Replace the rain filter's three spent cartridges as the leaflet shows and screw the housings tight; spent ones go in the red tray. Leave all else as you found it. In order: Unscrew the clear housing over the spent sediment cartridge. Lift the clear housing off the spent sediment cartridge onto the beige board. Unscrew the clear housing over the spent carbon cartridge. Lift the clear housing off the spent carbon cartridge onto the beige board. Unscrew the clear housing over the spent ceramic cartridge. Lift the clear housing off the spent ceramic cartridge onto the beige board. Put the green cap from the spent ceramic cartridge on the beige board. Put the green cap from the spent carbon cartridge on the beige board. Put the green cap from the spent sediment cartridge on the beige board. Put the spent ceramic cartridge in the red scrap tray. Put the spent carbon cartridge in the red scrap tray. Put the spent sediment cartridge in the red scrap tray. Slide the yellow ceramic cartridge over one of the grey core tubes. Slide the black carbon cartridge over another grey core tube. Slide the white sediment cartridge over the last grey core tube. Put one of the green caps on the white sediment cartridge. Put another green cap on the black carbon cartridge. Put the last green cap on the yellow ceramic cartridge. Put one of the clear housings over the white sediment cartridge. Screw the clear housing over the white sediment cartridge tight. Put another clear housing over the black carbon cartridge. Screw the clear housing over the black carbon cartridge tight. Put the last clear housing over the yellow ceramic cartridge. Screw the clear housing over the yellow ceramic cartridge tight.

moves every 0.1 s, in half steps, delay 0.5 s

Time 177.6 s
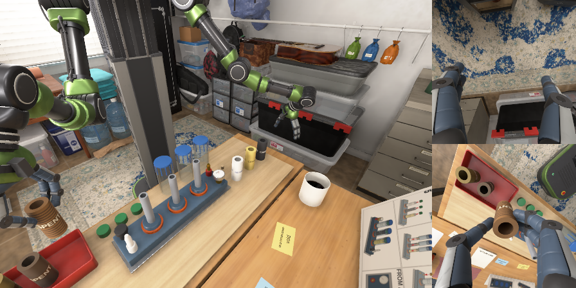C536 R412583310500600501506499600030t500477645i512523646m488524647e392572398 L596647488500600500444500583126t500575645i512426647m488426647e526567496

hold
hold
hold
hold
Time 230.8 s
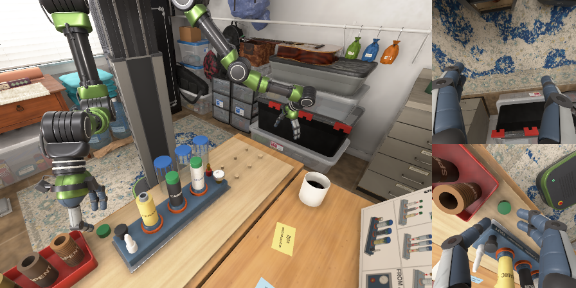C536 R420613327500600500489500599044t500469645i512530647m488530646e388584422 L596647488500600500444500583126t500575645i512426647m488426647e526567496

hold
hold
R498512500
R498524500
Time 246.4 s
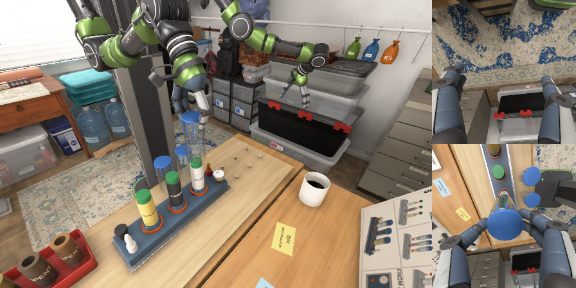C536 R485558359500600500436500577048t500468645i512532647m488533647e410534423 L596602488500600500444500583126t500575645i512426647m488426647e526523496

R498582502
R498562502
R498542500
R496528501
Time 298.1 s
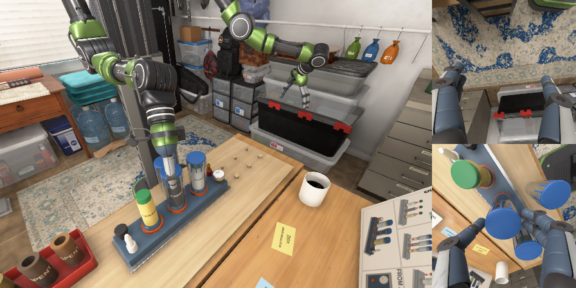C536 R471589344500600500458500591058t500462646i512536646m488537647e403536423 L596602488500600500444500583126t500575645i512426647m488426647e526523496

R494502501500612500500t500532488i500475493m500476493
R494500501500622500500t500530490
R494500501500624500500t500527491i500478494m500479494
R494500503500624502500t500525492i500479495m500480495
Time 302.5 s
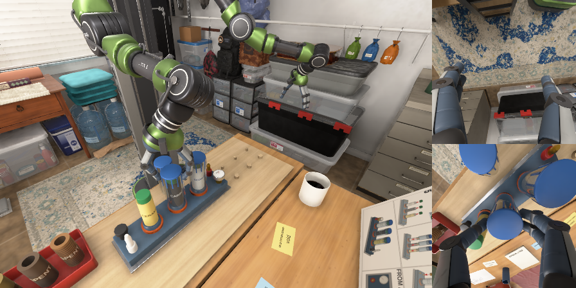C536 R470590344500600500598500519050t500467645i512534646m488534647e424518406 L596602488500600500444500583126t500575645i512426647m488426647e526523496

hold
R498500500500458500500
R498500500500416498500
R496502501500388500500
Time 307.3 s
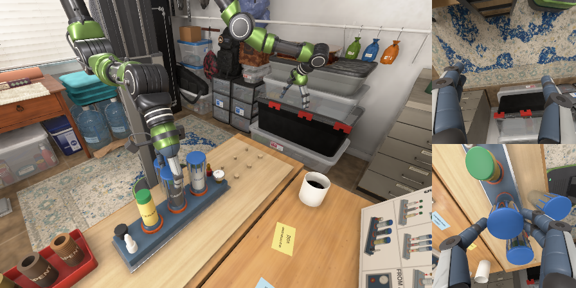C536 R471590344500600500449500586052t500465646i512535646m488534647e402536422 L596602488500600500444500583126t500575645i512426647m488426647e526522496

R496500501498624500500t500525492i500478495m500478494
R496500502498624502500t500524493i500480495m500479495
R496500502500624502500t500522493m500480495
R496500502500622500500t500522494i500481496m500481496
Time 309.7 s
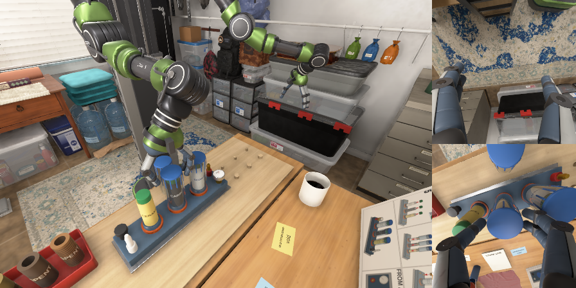C536 R470590344500600501570499571061t500460646i512538646m488538646e416527415 L596602488500600500444500583126t500575645i512426647m488426647e526523496

R498500498498402498500t500505500i500495500m500495500
R498502498498440498500
R498502498500474500500t500505500i500495500m500495500
R496504501500490500500t500505500i500500501m500495500
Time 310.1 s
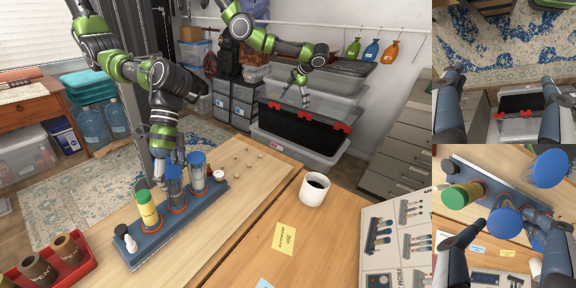C536 R471590344500600501501499600061t500460646i512538646m488538646e406534421 L596602488500600500444500583126t500575645i512426647m488426647e526523496

R496502499500520500500t500508498i500494499m500494499
R496502501500562500500t500520494i500483497m500484497
R496502501500600500500t500531488i500474493m500474493
R494502501500618500500m500475493
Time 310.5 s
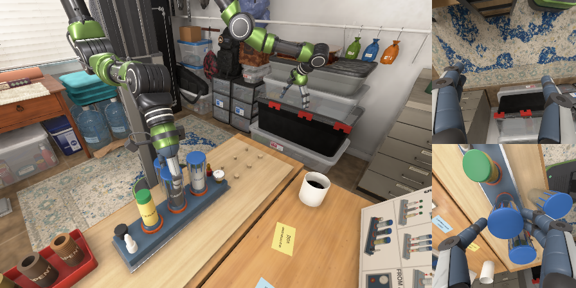C536 R471590344500600500452500587055t500464646i512536646m488536646e403536422 L596602488500600500444500583126t500575645i512426647m488426647e526523496

R494502501500624500500t500529490m500476494
R496500501498624500500t500525492i500479495m500478495
R496500502498624500500t500523493i500480495m500480495
R496500502500624502500t500522494i500481496m500481496
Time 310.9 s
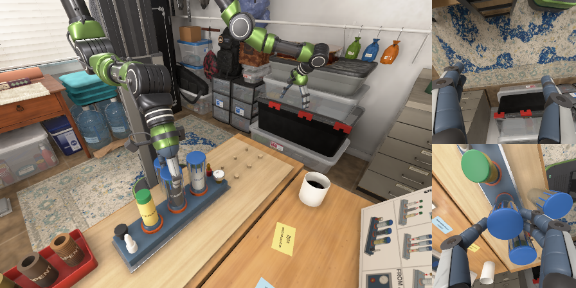C536 R471590344500600500461500592049t500468645i512534646m488533646e403536422 L596602488500600500444500583126t500575645i512426647m488426647e526522496

R496500502500624502500t500521494i500482496m500482496
R496500502500624502500i500483496
R496500502500598502500t500511498i500491499m500491499
R496500502500556500500t500501500i500499500m500500501
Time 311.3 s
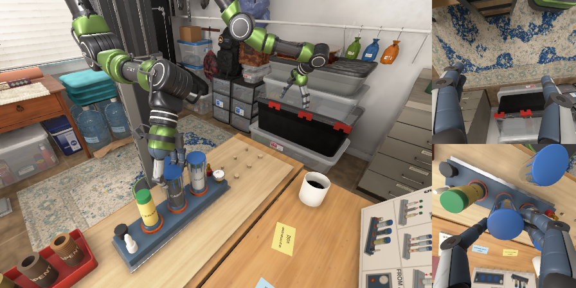C536 R471591344501600500544499590047t500469645i512533646m488533646e414529416 L596602488500600500444500583126t500575645i512426647m488426647e526523496

R496500501500518500500t500499500i500501500m500501500
Rt500498500i500503500m500503500
R498502500500474500500t500497500i500504500m500504500
R498502500500434500500t500495500i500504500m500504500
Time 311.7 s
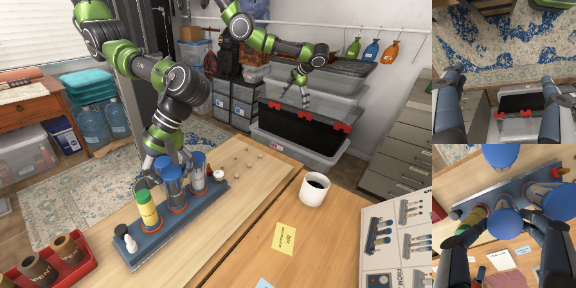C536 R470591344501600500591500542047t500468645i512533646m488533646e422521409 L596602488500600500444500583126t500575645i512426647m488426647e526523496

R498502500500400500500
R498500498500386500500
R498502500500382500500t500498500
R498502500498380498500
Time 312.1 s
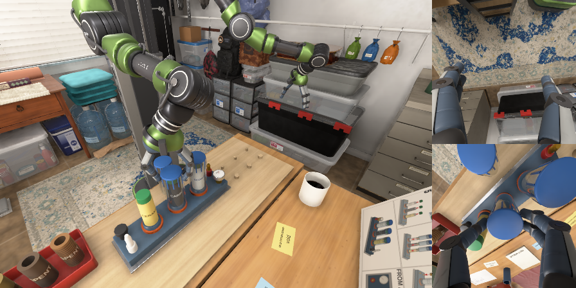C536 R470590344500600500598500519052t500466645i512535647m488535647e425518405 L596602488500600500444500583126t500575645i512426647m488426647e526523496

R498502500498380498500
R498502502498380498500
R500500500498380498500
R498500498498380498500
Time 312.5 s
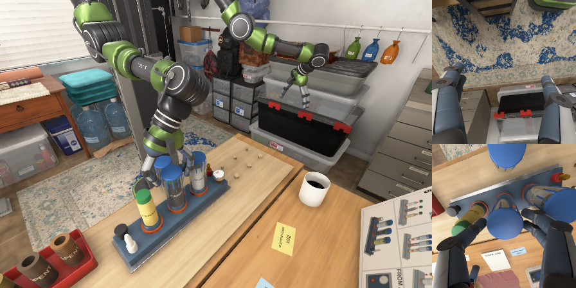C536 R471591344500600501570499572060t500461645i512538647m488538647e417527414 L596602488500600500444500583126t500575645i512426647m488426647e526523496

R498500498498402498500t500505500i500495500m500495500
R496500499498442498500
R498500498498474498500i500495500m500495500
Rt500505500i500495500m500495500
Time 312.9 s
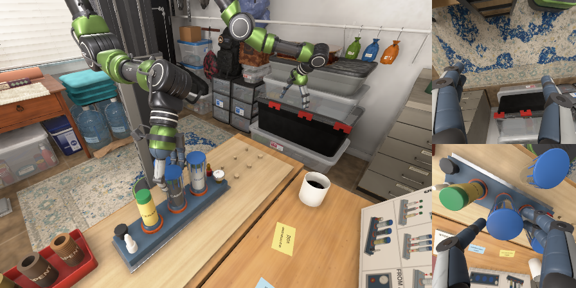C536 R471591344500600501510499599061t500461645i512539647m488538647e409533420 L596602488500600500444500583126t500575645i512426647m488426647e526523496

R496502501500520500500i500497499m500496499
R496502501502562500500t500515497i500488498m500488498
R496502499502600500500t500527491i500478494m500478494
R496502499500618500500t500532487i500474493m500474492
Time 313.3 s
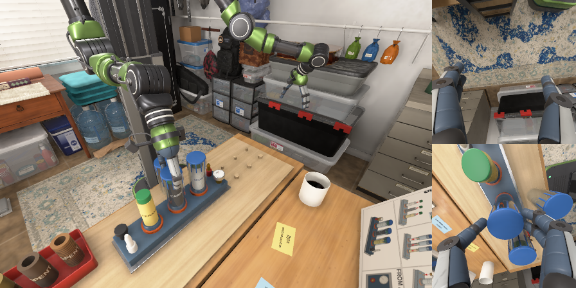C536 R471590344500600500451500587055t500464645i512536647m488536647e403536422 L596602488500600500444500583126t500575645i512426647m488426647e526523496

R496502501498624502500t500528490i500478494m500477494
R496500501498624502500t500527491i500477494
R496500502498624500500t500525492i500478495m500478495
R496500502498624500500t500524493i500479495m500479495
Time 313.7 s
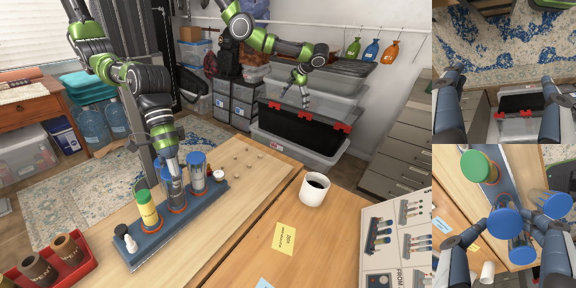C536 R471591344500600500461500592049t500467645i512534646m488533647e403536422 L596602488500600500444500583126t500575645i512426647m488426647e526523496

R496500502500624500500t500523493i500480495m500480495
R496500502500622500500t500522494i500481496m500481496
R496500502500598502500t500512497i500490498m500490498
R496498501500556502500t500501500i500499500m500499500
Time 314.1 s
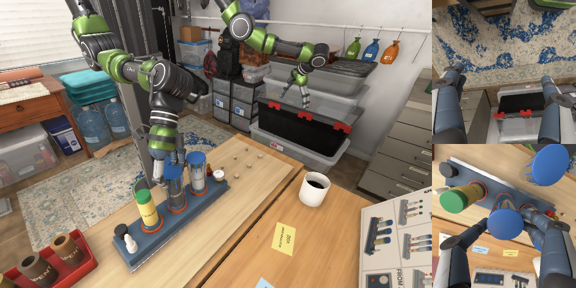C536 R471591344500600501544499590047t500469644i512533646m488533646e414529416 L596602488500600500444500583126t500575645i512426647m488426647e526523496

Rt500499500i500501500m500501500
R496500501t500498500i500503500m500503500
Rt500497500i500504500m500504500
Rt500495500i500504500m500504500
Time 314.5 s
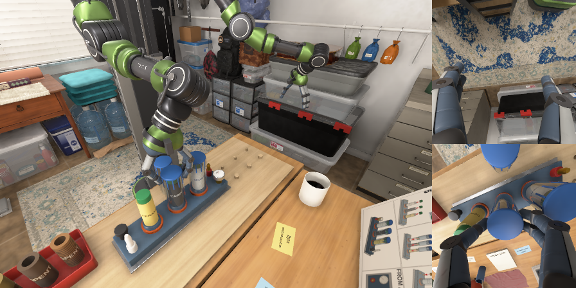C536 R470591344501600500591499542047t500468644i512533646m488532646e422522409 L596602488500600500444500583126t500575645i512426647m488426647e526523496

hold
hold
R500502500500458500500
R500502500500414500500t500499501
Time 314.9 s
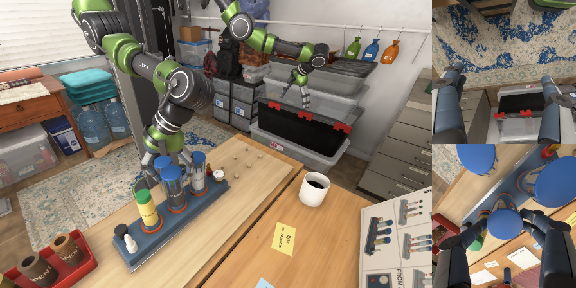C536 R470591344500600500598500519052t500466645i512535646m488535647e425517405 L596602488500600500444500583126t500575645i512426647m488426647e526523496

R496502501500386500500
R496500501500380500500
R496500502498378500500
R498500500498378498500
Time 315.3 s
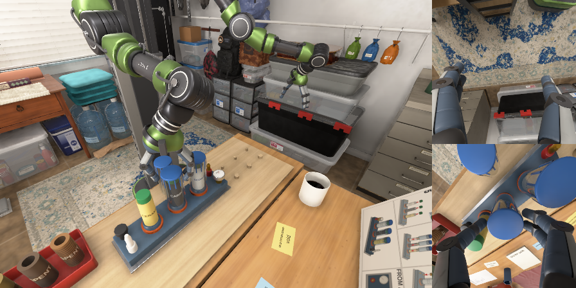C536 R470591344500600500598500519060t500461645i512538646m488538647e425517405 L596602488500600500444500583126t500575645i512426647m488426647e526523496

R498502500498380498500
R500502500498380498500
R498502500498380498500
R498502500498386498500t500504500i500496500m500496500
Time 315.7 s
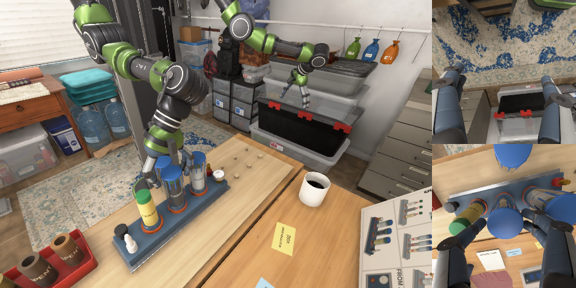C536 R471591344500600501570499571061t500460646i512538646m488538647e418526413 L596602488500600500444500583126t500575645i512426647m488426647e526523496

R498500498498420498500t500505500i500495500m500495500
R498500498498458498500t500505500m500495500
Rt500505500i500495500m500495500
R496502501500502500500t500504499i500497500m500497500
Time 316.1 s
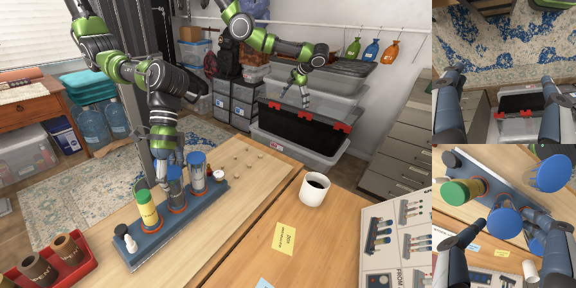C536 R471591344500600501501499600061t500460646i512538646m488538647e408534421 L596602488500600500444500583126t500575645i512426647m488426647e526523496

R496502499500540500500t500515496i500488498m500489498
R494502499502582500500t500526491i500479495m500479495
R494502499500612500500t500529489i500476494m500476493
R494502501500622500500t500529490i500476494m500476494
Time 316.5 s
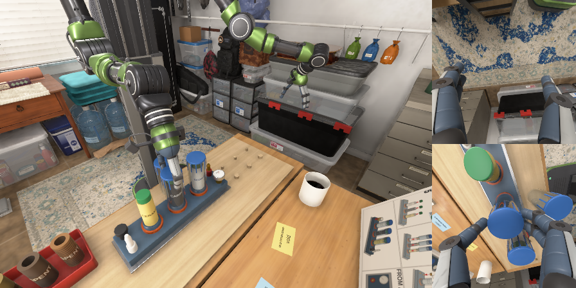C536 R471591344500600500450500586054t500465646i512536646m488535647e402536422 L596602488500600500444500583126t500575645i512426647m488426647e526523496

R494500501498624502500t500526491i500477494m500477494
R494500503500624502500t500524492i500479495m500479494
R496500502500624502500t500523493i500480495m500480495
R496500502500624500500t500522494i500480496
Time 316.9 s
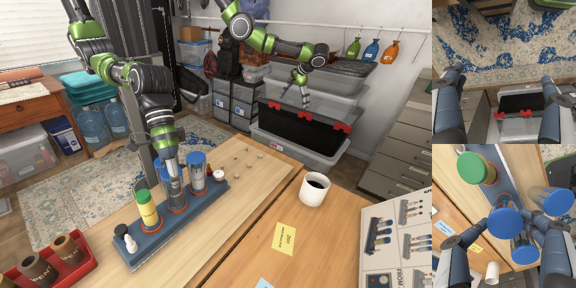C536 R471591344500600501469500595048t500468645i512533646m488533646e404535422 L596602488500600500444500583126t500575645i512426647m488426647e526523496

R496500502498624500500i500481496m500481496
R496500502500616502500t500517496i500486497m500486497
R496500502500578502500t500506499i500495499m500495499
Rt500499500i500501500m500501500
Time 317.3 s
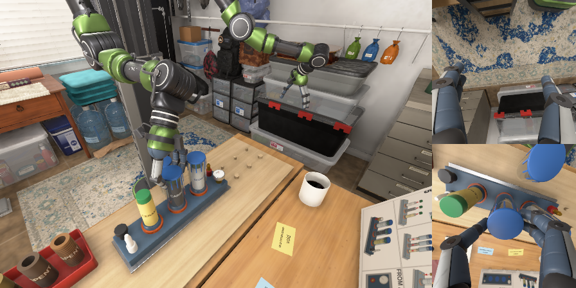C536 R471591344501600501552499585047t500469644i512533646m488532646e416528415 L596602488500600500444500583126t500575645i512426647m488426647e526523496

R496500502500506500500t500498500i500502500m500502500
R496500501500490500500t500497500i500503500m500503500
R498502500500454500500t500497500i500504500m500504500
R498502498500416498500t500497500m500504500
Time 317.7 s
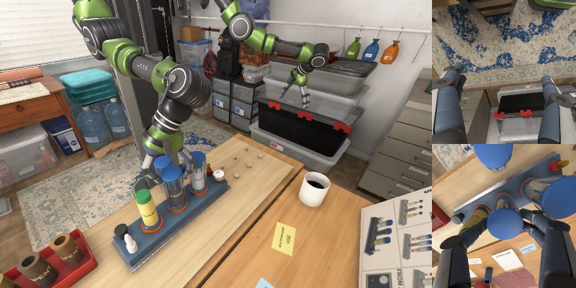C536 R470591344501600500594499534047t500468645i512533646m488532646e423520408 L596602488500600500444500583126t500575645i512426647m488426647e526523496

R498502500500392500500t500497500i500502500
R498500500500384500500m500501500
R498502502498380500500
R498502500498380498500t500499500
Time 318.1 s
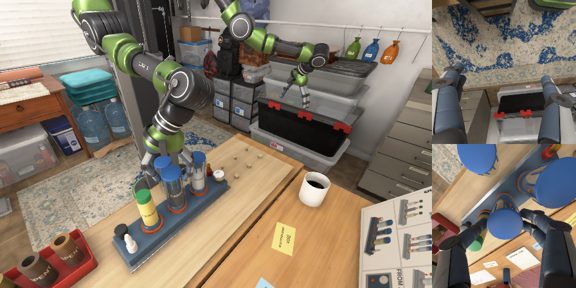C536 R470591344500600500598500521053t500465645i512535646m488535646e425518406 L596602488500600500444500583126t500575645i512426647m488426647e526523496

R498502500498380498500m500502500
R498500500498380498500m500503500
R498500500498380498500
R498502498498386498500t500504500i500496500m500496500
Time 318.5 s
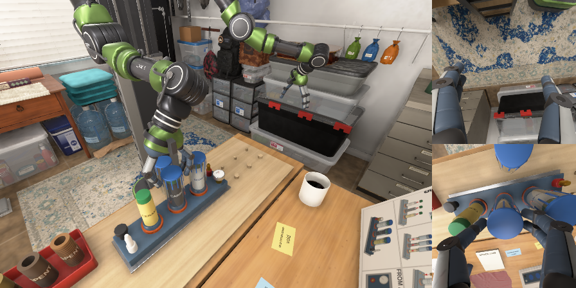C536 R471591344500600501570499572059t500462645i512537646m488538646e418526413 L596602488500600500444500583126t500575645i512426647m488426647e526523496

R498502498498420498500i500495500
R498500498498460498500t500505500m500495500
R496500501500486500500t500504500i500495500m500495500
R496502501500498500500i500498500m500498500
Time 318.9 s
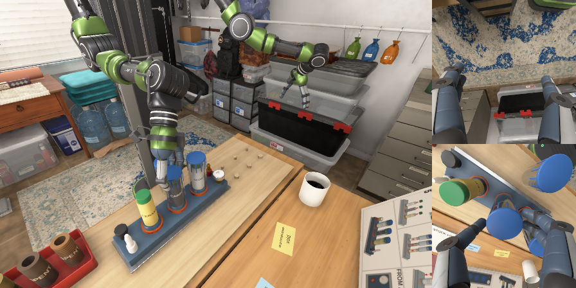C536 R471591344500600501501499600059t500461645i512538646m488538646e408534421 L596602488500600500444500583126t500575645i512426647m488426647e526523496

R496502499500524500500t500514497i500488498m500489498
R496502499500550500500t500528491i500478495m500478495
R496502499500568500500t500534486i500472492m500472492
R496500501500570500500t500530488i500474493m500474493
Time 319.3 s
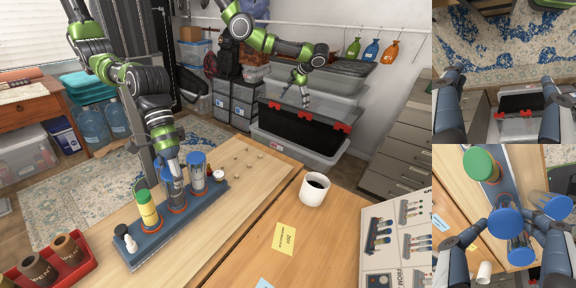C536 R471591344500600500450500586053t500465645i512535646m488535646e402536422 L596602488500600500444500583126t500575645i512426647m488426647e526523496

R496500501498550500500t500529489
Rt500527491i500476494m500476494
Rt500525492i500477494m500477494
Ri500478495m500478495
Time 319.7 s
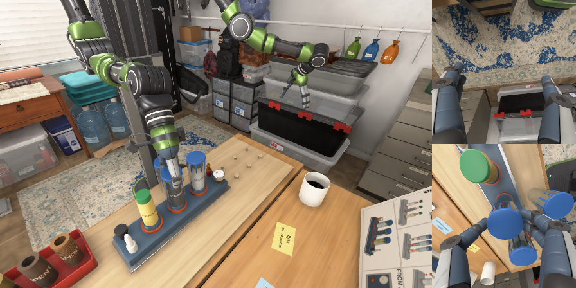C536 R471591344500600500460500592048t500468645i512533646m488533646e403536422 L596602488500600500444500583126t500575645i512426647m488426647e526523496

Rt500524493i500479495
R496500501500508498500t500523493i500480495m500479495
R496500501500522498500
R496500501500538500500
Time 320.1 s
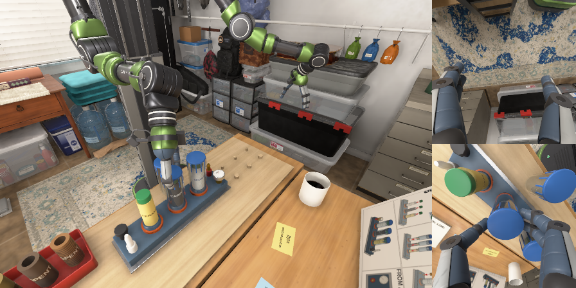C536 R471591344500600500490500600047t500469644i512533646m488533646e406535421 L596602488500600500444500583126t500575645i512426647m488426647e526523496

R496500501500548500500
R496500501500550500500
R500500500498538498500
Rt500522494i500483496
Ri500484497
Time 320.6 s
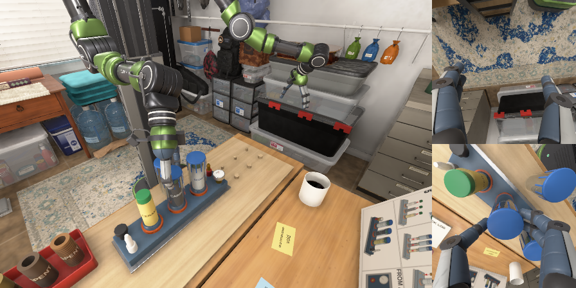C536 R471591344500600500493500600047t500469644i512533646m488533646e406534421 L596602488500600500444500583126t500575645i512426647m488426647e526523496

Ri500485497m500478495
R504500498500506500500t500521494m500479495
hold
hold
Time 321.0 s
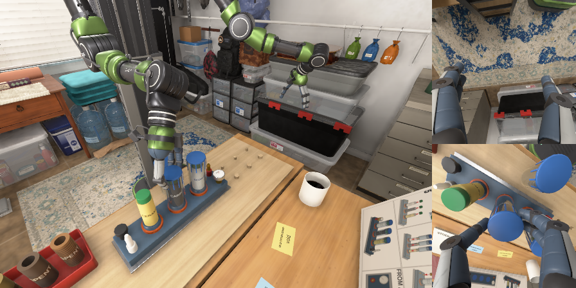C536 R470591344500600500519500598047t500469644i512531646m488534646e409533420 L596602488500600500444500583126t500575645i512426647m488426647e526522495

R506500499500506498500t500516496i500489498m500484497
R506500499500504498500t500505499i500496499m500494499
Rt500499500i500501500m500501500
Rt500498500i500502500m500502500
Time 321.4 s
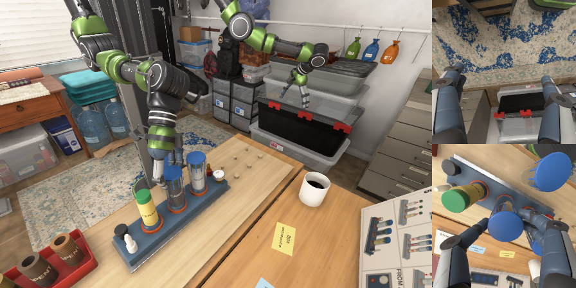C536 R470591344499600500519500598047t500469644i512531646m488534646e409533420 L596602488500600500444500583126t500575645i512426647m488426647e526522495

Rt500497500i500502500m500503500
Rt500496500i500503500m500504500
Rt500492500i500507500m500505500
Rt500493501i500508500
Ri500505500
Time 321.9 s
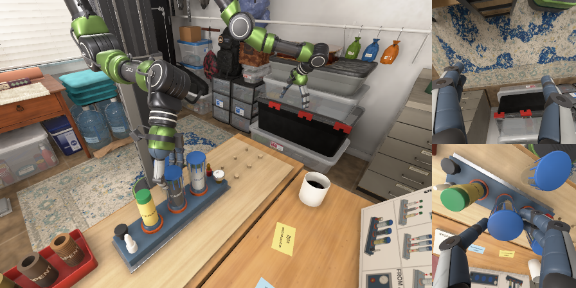C536 R470591344500600500519500598051t500467644i512534646m488535646e410533420 L596602488500600500444500583126t500575645i512426647m488426647e526522495

R496498501i500501500
R496482501
R496464502t500499500i500501500m500501500
R493450507i500501500
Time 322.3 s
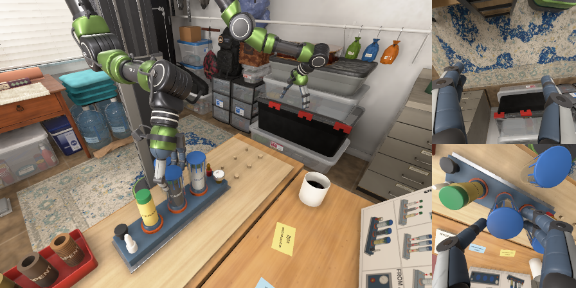C536 R471591344500600500520500598061t500461645i512538646m488539646e410532419 L596602488500600500444500583126t500575645i512426647m488426647e526523496

R486450520
R472462546
R457482574
R447504593
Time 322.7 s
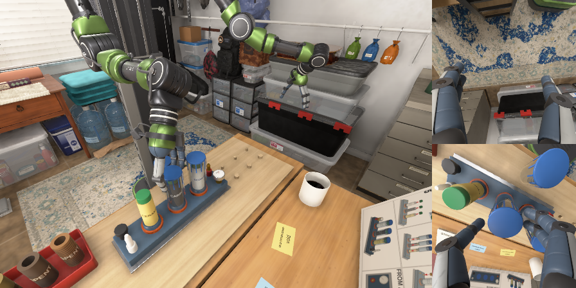C536 R471589344500600500520500598066t500458645i512541646m488541646e410532419 L596602488500600500444500583126t500575645i512426647m488426647e526523496

R446522596
R456540578
R468550552
R481548529
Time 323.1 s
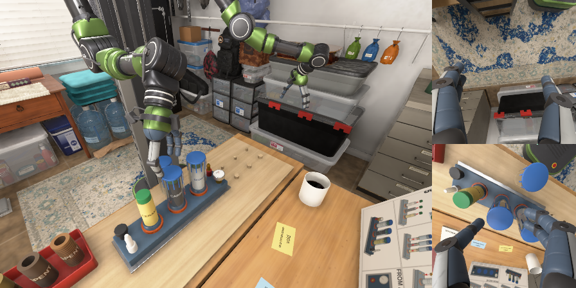C536 R468581349500600500520500598068t500457645i512542646m488541646e407534422 L596602488500600500444500583126t500575645i512426647m488426647e526523496

R490540513500498500500
R495526505
R496516502
hold
